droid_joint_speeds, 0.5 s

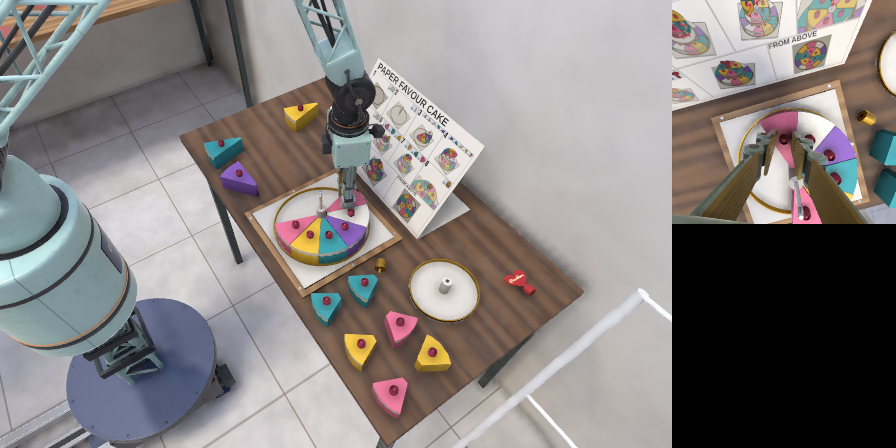R joints 16 47 114 0 19 8, 706 -189 89, -1 0 -100, -41 -91 0, 29. Torso joints 201. Base. Camera 265 -797 971, 33 49 -80, 83 -56 0

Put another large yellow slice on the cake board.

[-0.18, -0.11, 0.00, 0.00, 0.10, 0.04, 0.78, 0.000, 0.000, 0.000, 0.000]
